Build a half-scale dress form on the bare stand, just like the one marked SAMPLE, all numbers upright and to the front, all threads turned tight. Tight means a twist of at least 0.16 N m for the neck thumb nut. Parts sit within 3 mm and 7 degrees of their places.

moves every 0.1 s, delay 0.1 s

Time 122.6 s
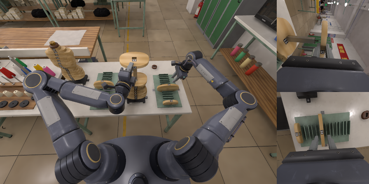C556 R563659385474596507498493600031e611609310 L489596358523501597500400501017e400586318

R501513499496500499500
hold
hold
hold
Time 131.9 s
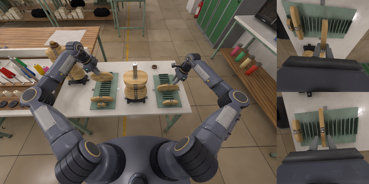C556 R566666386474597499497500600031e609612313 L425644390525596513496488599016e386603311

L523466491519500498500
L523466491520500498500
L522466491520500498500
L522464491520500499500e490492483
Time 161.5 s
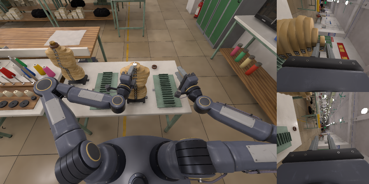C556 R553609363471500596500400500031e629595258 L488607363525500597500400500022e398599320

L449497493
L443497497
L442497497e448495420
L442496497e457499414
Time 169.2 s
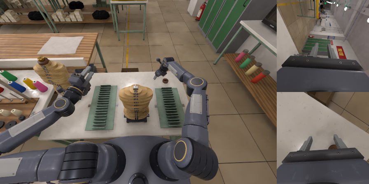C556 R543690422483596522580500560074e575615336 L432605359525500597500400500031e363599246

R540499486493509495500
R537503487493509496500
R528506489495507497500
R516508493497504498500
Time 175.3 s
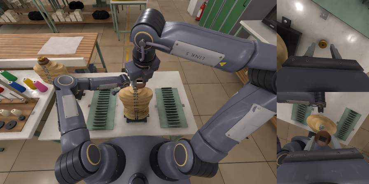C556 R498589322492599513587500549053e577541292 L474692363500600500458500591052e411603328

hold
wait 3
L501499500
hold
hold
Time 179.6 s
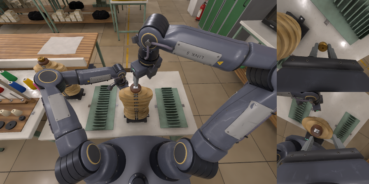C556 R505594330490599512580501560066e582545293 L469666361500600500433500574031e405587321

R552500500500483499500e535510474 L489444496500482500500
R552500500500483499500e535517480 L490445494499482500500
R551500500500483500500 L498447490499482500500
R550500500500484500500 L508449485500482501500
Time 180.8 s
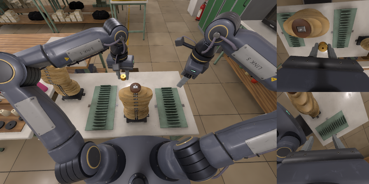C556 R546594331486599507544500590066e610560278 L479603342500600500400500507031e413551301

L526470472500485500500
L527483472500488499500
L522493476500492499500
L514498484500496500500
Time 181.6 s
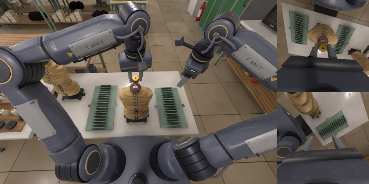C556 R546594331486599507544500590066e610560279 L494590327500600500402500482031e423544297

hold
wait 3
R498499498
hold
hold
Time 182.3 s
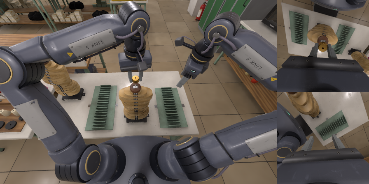C556 R545594331486599507544500590066e610560279 L494590327500600500402500482031e423544297

hold
L498505500
L498511502
L498516503
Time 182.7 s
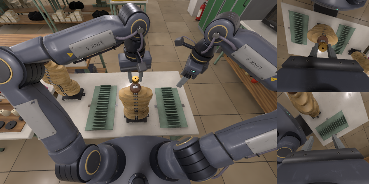C556 R545594331486599507544500590066e610560279 L494591327500600500402500482031e423544298

L498518504
L498517502e496506506
L498514501
L499511499
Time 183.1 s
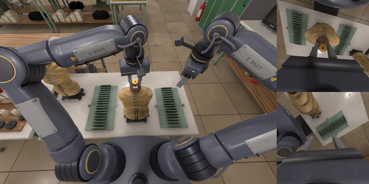C556 R545594331486599507544500590066e610560279 L494599329500600499402500482031e421546299

L499510499
L499508499
L499506499
hold
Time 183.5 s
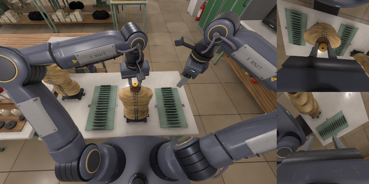C556 R545594331486599507544500590066e610560279 L493603329500600500402500482031e421547300

hold
L499502498501521500500
L499502498501543500500
L499502498500554500500e495517518
L499502498500555500500
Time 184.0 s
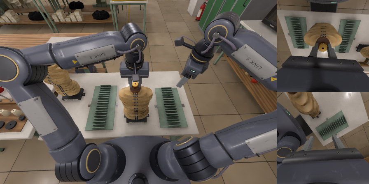C556 R545594331486599507544500590066e610560279 L494603329500600501401500510031e420549302

L499502498500555500500
L499502498500554500500e498521520
L499502498500554500500
L499501498500554501500e500515514
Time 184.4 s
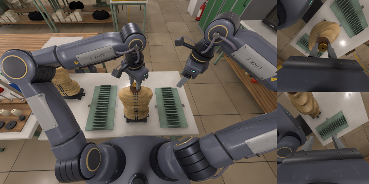C556 R545594331486599507544500590066e610560279 L493603329501600500436500577031e418556309

L499501498500554501500e501509508
L499501498500555500500e500503503
L499501498500554500500e500499499
L499501498500555500500e500501501
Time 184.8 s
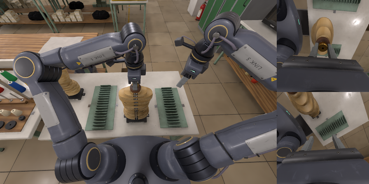C556 R545594331486599507544500590066e610560278 L493603329500600500508500600031e418560313

L499501498500555500500e500501501
L499501498500554500500e500499499
L499501498500555500500e500501501
L499501498500554500500e500501501
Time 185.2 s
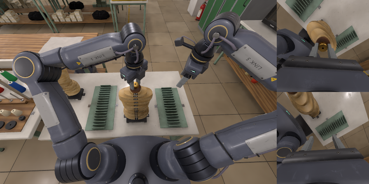C556 R545594331486599507544500590066e610560278 L493603329500600500576500565031e418560313

L499501498500555500500e500503503
L499501497500554500500e500502502
L499501497500554500500e500499499
L499501497500554500500
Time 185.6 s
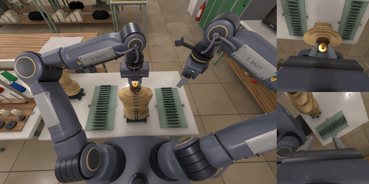C556 R545594331486599507544500590066e610560278 L493603329500600500600500494031e418561314

L498501497500555500500
L498501498500551500500
L498501498500532500500
L498501498500512500500
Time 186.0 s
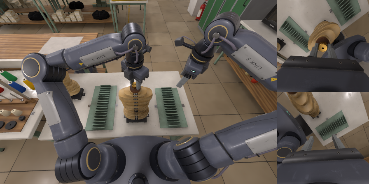C556 R545594331486599507544500590066e610560278 L494603329500600500568500426031e419565317

hold
R499500499
L498501498500501500510
hold
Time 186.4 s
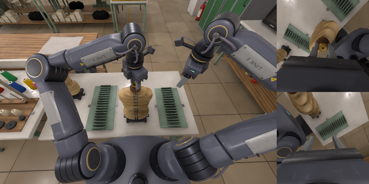C556 R545594331486599507544500590066e610560278 L494603329500600500560500420031e419566318

hold
hold
hold
hold
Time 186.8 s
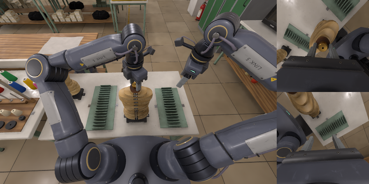C556 R545594331486599507544500590066e610560279 L493603329500600500559500419041e419566318

L500499499500496500500
L500499499500477500500
L499499499500457500500
L499499498500446500500
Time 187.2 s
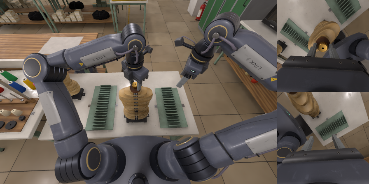C556 R545594331486599507544500590066e610560278 L493603329500600500575500434041e419565317

L499499498500443500500
L499499499500443500500
L499499499500444500500
L500499499500444500500
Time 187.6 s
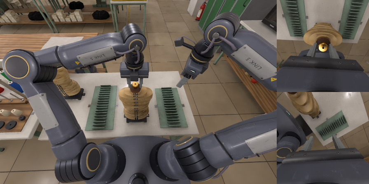C556 R545594331486599507544500590066e610560279 L493603329500600500599500511041e419556309

L500499499500445500500
L499499499500444500500
L499499498501443500500
L499499498501443500500
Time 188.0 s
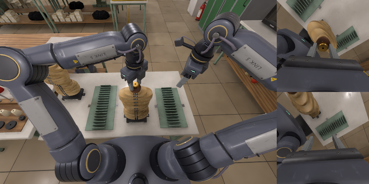C556 R545594331486599507544500590066e610560279 L493603329500600499561501579041e420548302

L500499499500443499500
L499499499500443499500
L499499499500444500500
L499499498500444500500
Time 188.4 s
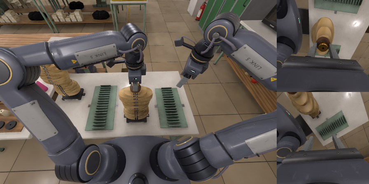C556 R545594331486599507544500590066e610560279 L493603329500600500483500599041e423543295

L500499499500444500500
L499500499500444500500
L499499499501444500500
L499499498500443500500
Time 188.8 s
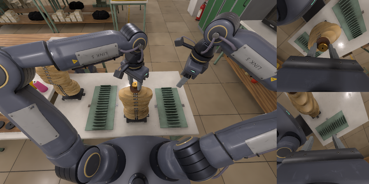C556 R545594331486599507544500590066e610560279 L493603329500600500417500555041e426539290

L499499499500444500500
L500500499500444500500
L500499499500445500500
L499499498500443500500
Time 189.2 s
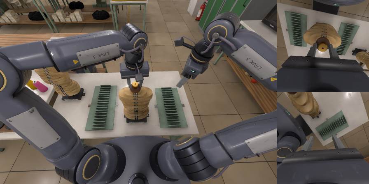C556 R545594331486599507544500590066e610560279 L494603329500600500403500477041e428536286

L499499499500444500500
L499499499500444500500
L499499499500446500500
L499499498500467500500
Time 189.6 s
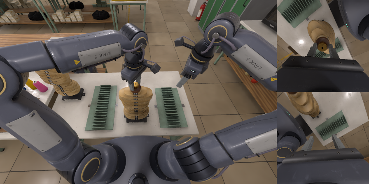C556 R545594331486599507544500590066e610560279 L493603329500600500450500413041e431534283

L499500499500488500500
L499500499
L499500499500500500460
hold
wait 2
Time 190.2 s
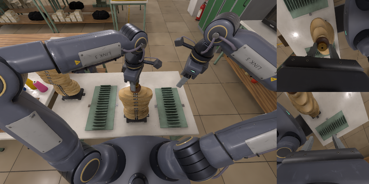C556 R545594331486599507544500590066e610560279 L493603329500600500469500405041e432534281

hold
hold
L499499497500504501500
L499499497500523501500
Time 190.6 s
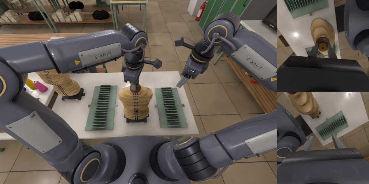C556 R545594331486599507544500590066e610560278 L493603329500600500469500405031e432534281

L499499497500544500500
L499499497499556500500
L499499497500559500500
L499499497500558500500
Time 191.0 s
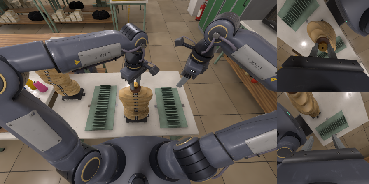C556 R545594331486599507544500590066e610560278 L494603329500600500425500433031e430535283

L499499497499558500500
L499499497500558500500
L499499497500557500500
L499499497500559500500
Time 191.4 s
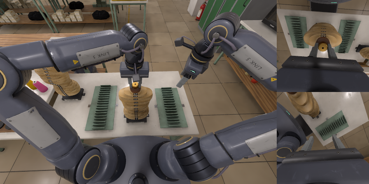C556 R545594331486599507544500590066e610560278 L494603329500600501400500509031e428536286

L499499497500559501500e492510514
L499499497500558501500
L499499497499558500500
L499499497499559500500
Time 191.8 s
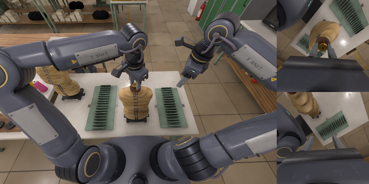C556 R545594331486599507544500590066e610560278 L494603329500600501439500579031e425540291

L499499497500557500500
L499500497500558500500
L499500497500558501500
L499500497500559501500
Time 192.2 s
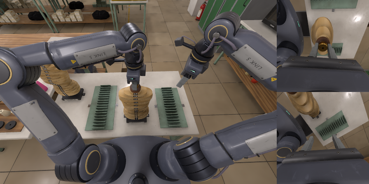C556 R545594331486599507544500590066e610560278 L493603329501600500517500599031e422544296

L499500497500558500500
L499500497499558500500
L499500497499559500500
L499500497499558500500
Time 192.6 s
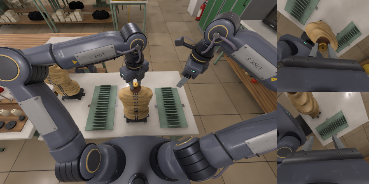C556 R545594331486599507544500590066e610560278 L493603329500600500585500553031e419550303

L499500497500559500500
L499500497500558500500
L499500497499559501500
L499500497499558501500
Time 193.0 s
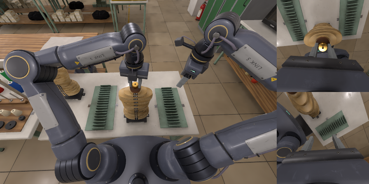C556 R545594331486599507544500590066e610560278 L494603329500600500596500474031e418557311

L499500497500554500500
L499500497500534500500
L499500497500515500500
hold
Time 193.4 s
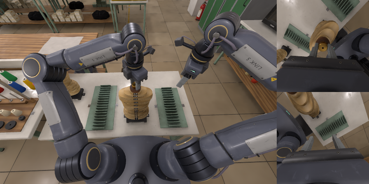C556 R545594331486599507544500590066e610560278 L494603329500600500557500418031e419565317

hold
L499500497500500501510
hold
hold
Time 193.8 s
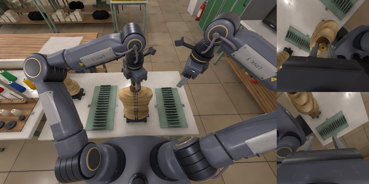C556 R545594331486599507544500590066e610560278 L494603329500600500555500416031e419565317

hold
hold
L499499499
L499499499500496500500
